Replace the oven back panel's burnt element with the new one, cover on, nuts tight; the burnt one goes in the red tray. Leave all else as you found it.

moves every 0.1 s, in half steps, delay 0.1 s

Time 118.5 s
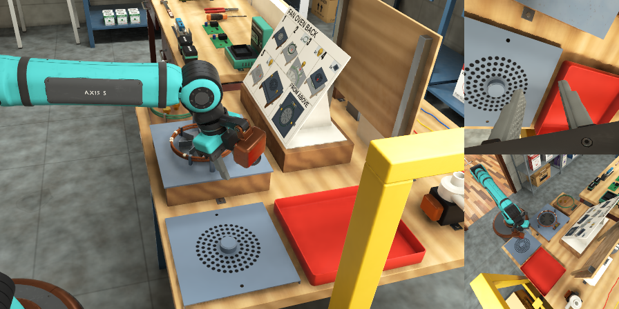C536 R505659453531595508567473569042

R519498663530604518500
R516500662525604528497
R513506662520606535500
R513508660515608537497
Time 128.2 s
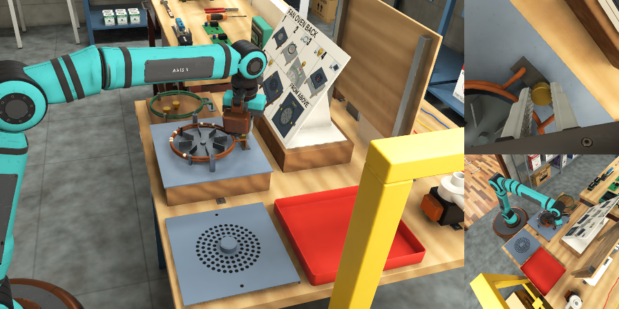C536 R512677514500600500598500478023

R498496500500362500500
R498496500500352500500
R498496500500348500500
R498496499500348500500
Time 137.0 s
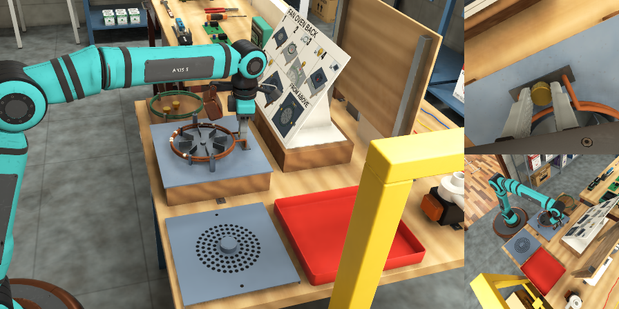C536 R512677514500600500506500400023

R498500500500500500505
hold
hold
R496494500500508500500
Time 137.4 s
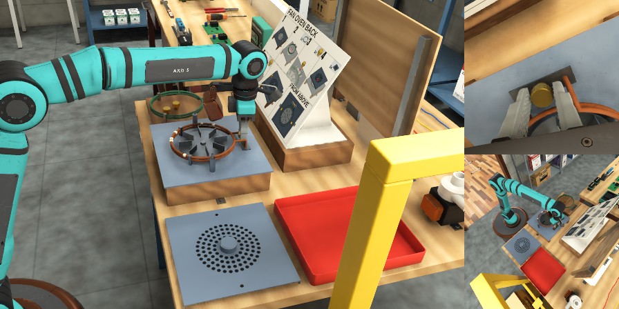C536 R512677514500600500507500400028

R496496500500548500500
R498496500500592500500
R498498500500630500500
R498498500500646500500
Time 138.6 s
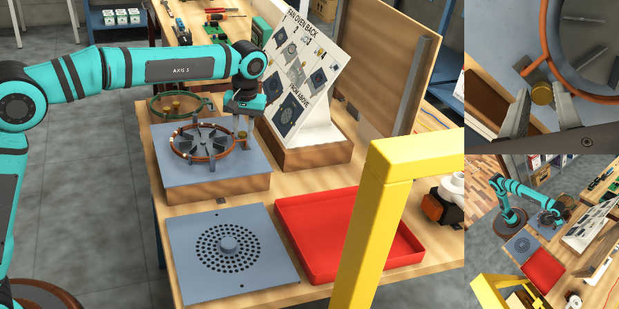C536 R512677514500600500404500530028

R497496499498652501500
R497498500498652501500
R497498500500652500500
R497498501500652500500
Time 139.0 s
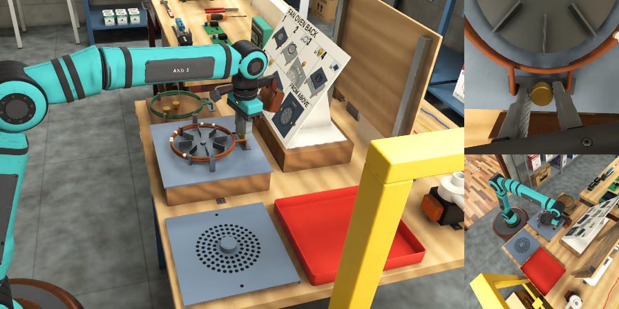C536 R512677513499600500458500591028

R497496501500652500500
R498496500498652500500
R498498500498654500500
R498496501498654501500
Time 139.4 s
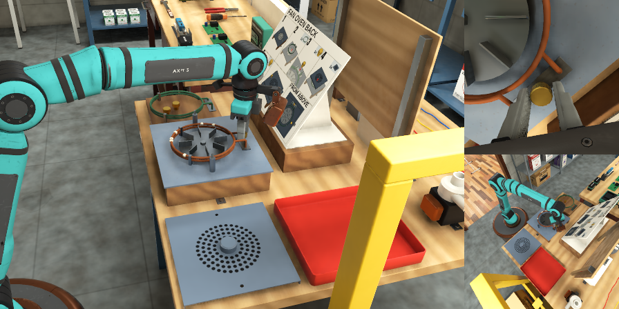C536 R512677514500600500539500592028

R497496499500652500500
R497496500500652500500
R497498500500652500500
R497498501500652500500
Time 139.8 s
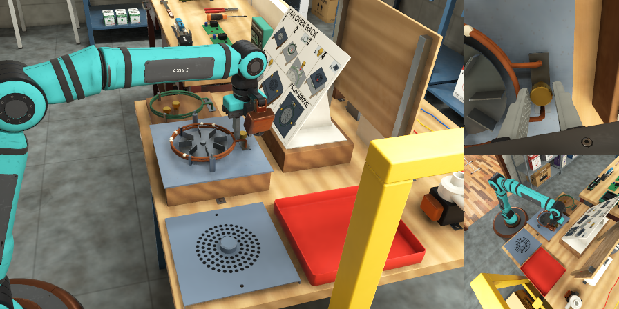C536 R512677513500600501595500533028

R498498500500652502500
R498498500498644502500
R498496498498606500500
R498498501500560500500
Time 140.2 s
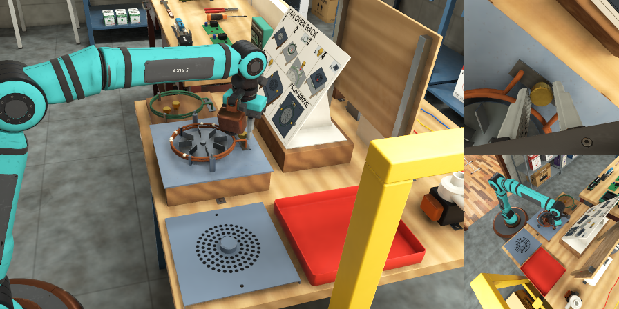C536 R512677513500600500588500453028

R497496499500524500500
R497496500500506500472
hold
R497498500500500500500
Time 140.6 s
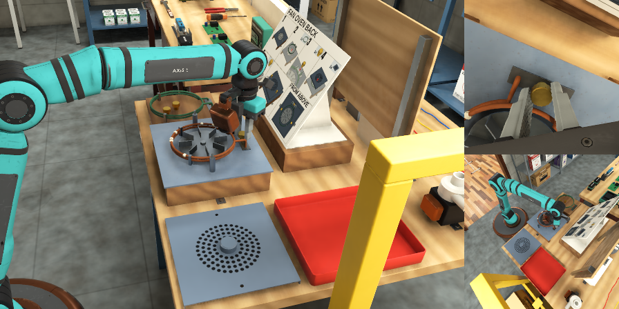C536 R512677514500600500579500439024

hold
R497498500500492500500
R497498500500454500500
R497496500500408500500
R497496500500372500500
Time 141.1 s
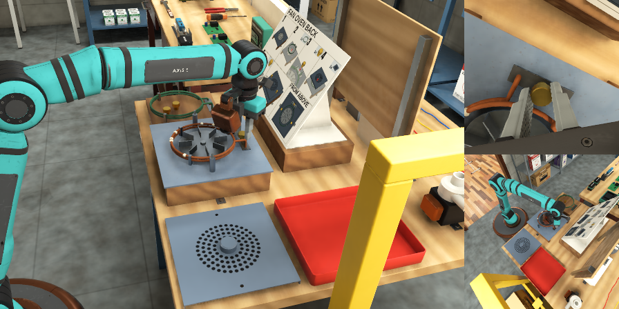C536 R512677514500600500585500448023

R497496499500354500500
R498496501500350500500
R498496500500348500500
R498494500500348500500
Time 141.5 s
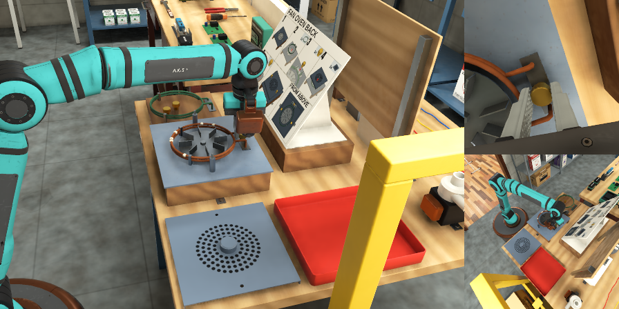C536 R512677514500600500597500523023

R498494499500348500500
R498494499500348500500
R497494500501348499500
R497494500502348499500
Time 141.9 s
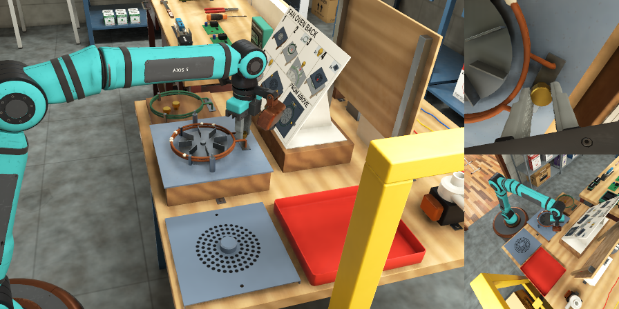C536 R512677514500600500549500587023

R498494501502348499500
R498492500500348500500
R498492500500348500500
R498492500502348500500
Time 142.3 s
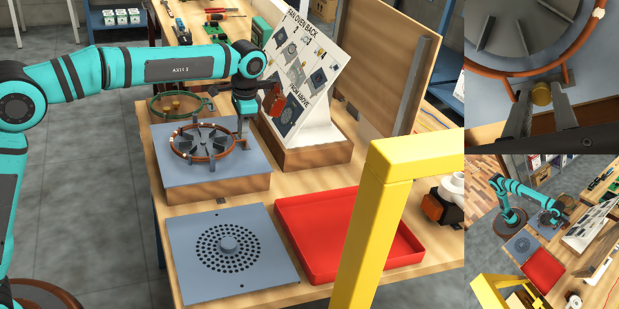C536 R512677513500600500468500595023

R497492501502348501500
R497492500502346501500
R499492501500346500500
R498490501500348500500
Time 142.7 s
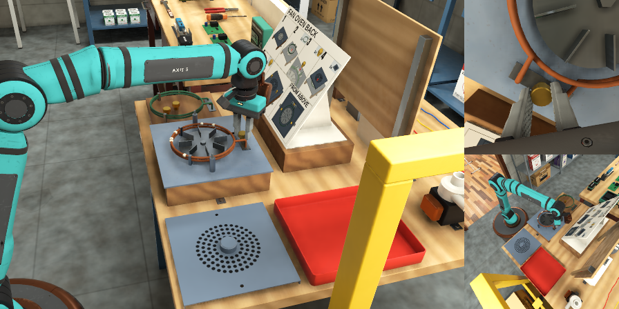C536 R512677513500600500408500539023

R498490501500348500500
R498490500500348500500
R498490500500348500500
R497494501500348500500
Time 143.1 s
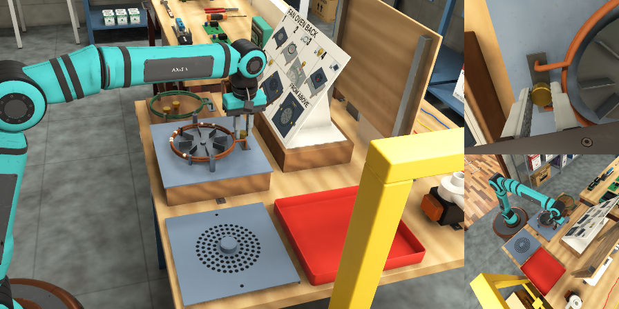C536 R512676513501600500409501458023

R497498501500348500500
R497496500500348500500
R497496500500356500500
R497496499500394500500
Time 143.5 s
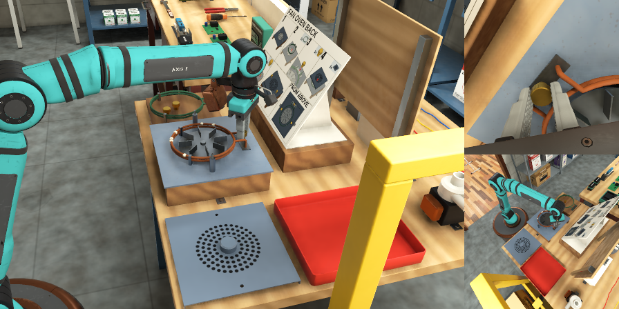C536 R512676514500600501470501405023

R498496500498438500500
hold
hold
hold
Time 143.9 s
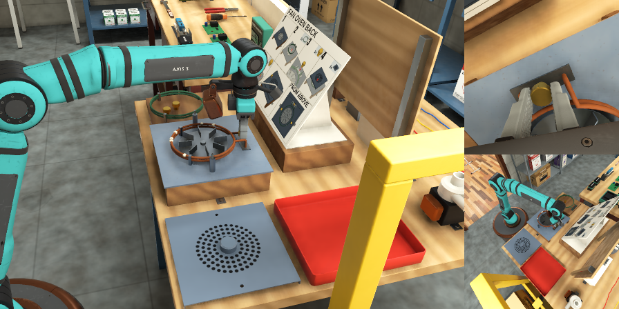C536 R512676514500600500506500400023

hold
R498482498
R501466492500502500500
R506454470500506500500
R513450445500510500500
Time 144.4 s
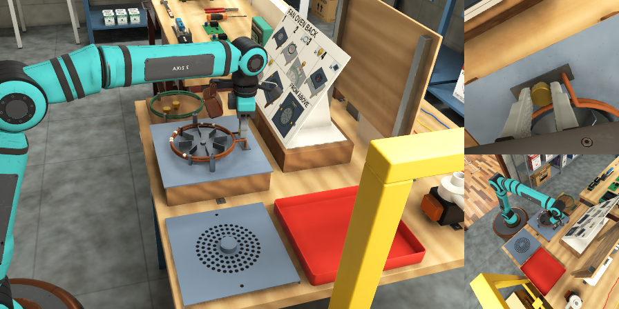C536 R512674513500600500506500400023

R523464411500514500500
R530482391500514500500
R530510393500514500500
R524530410500512500500
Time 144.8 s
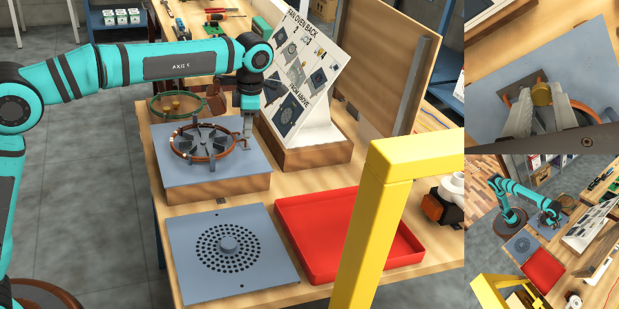C536 R515669505500600500501500400023

R515538442500510498500
R507540468
R501532488
R498528496
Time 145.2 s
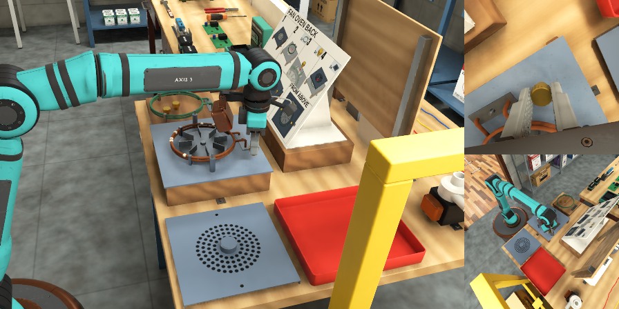C536 R519674491500600501494501400023

R498520498
R496514498500500500517
hold
hold
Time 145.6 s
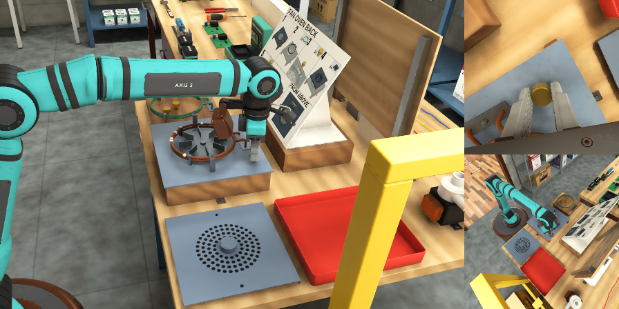C536 R519678490500600500494500400030

R498498500
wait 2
R496470500500504500500
R494444500500512500496
R490430501506546496500
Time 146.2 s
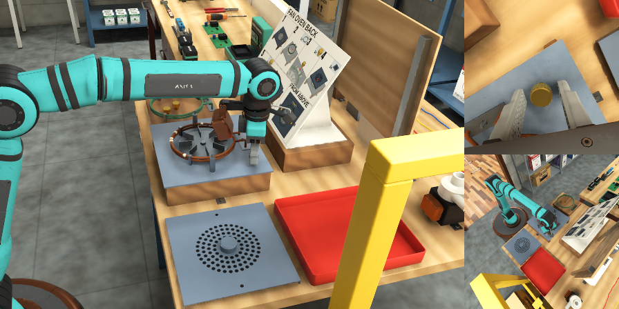C536 R519678490500600500494500400040

R484434499509582493496
R475448497515610492500
R466458496516624492497
R456470495521626493500
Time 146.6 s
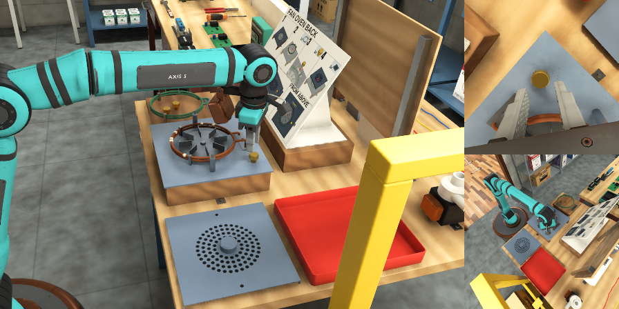C536 R517668490504600504460505408033

R452478496524628496497
R448488494527628499500
R448496494529628501496
R447498494532626502500
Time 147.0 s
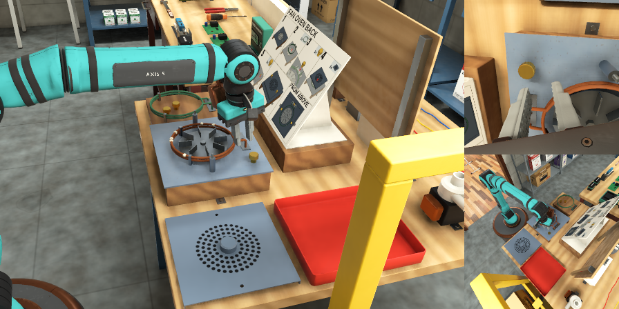C536 R511665489511599510411515456027

R446500493534626505497
R446500493535624507500
R447500493537620509500
R455498494534606509500
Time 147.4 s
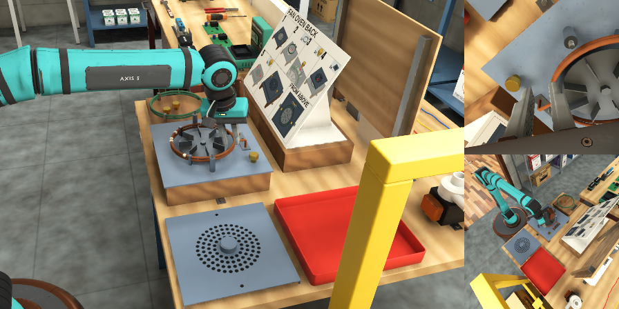C536 R503665488519597518404514526020

R463498496530586508500
R476498497521554505500
R486498499510528502497
R493498499503510500497
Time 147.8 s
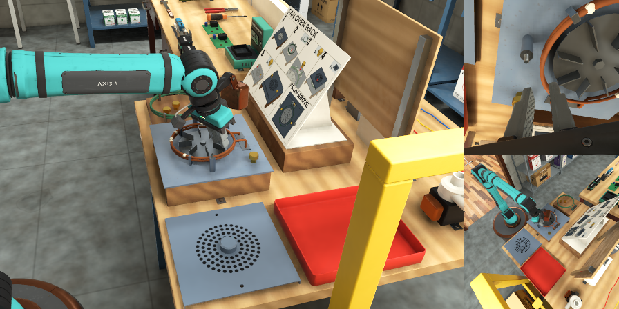C536 R497665487524594522428502569020

hold
hold
R497496500
hold
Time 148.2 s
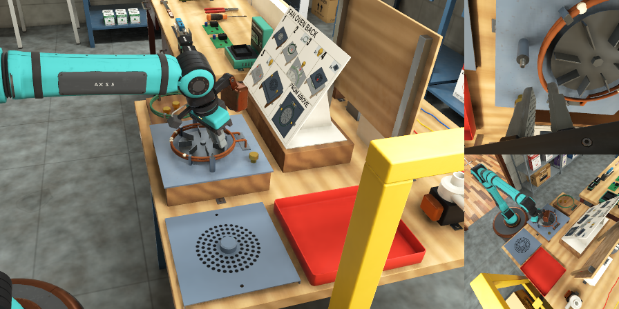C536 R496665487526594523433500574017

hold
R503518505
R508538510
R512554514
R512554514
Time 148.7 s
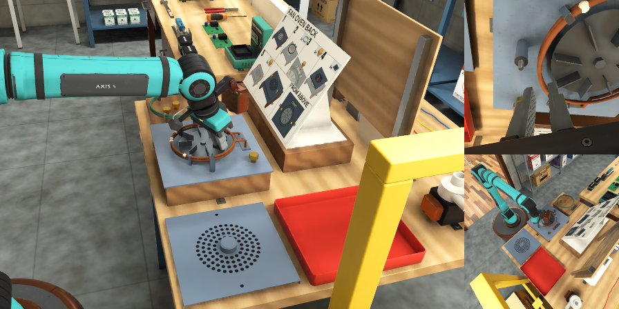C536 R497668488526594523433500574017

R512546511
R509538508
R506526505
R502516504
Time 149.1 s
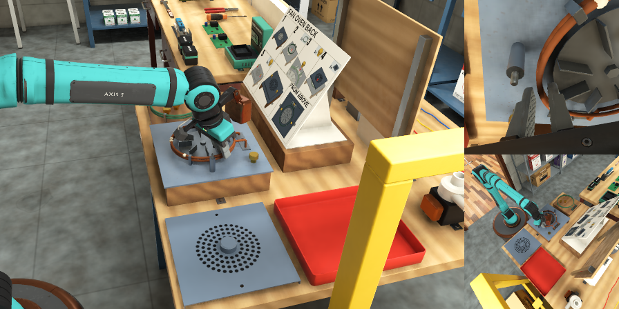C536 R499677490525594523433500574017

R500506503
hold
hold
R497498500500500500483
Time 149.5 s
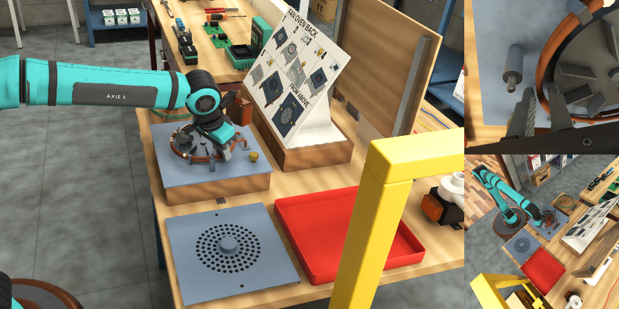C536 R499678490526594523433500574017

hold
hold
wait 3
R499482499
R499466499
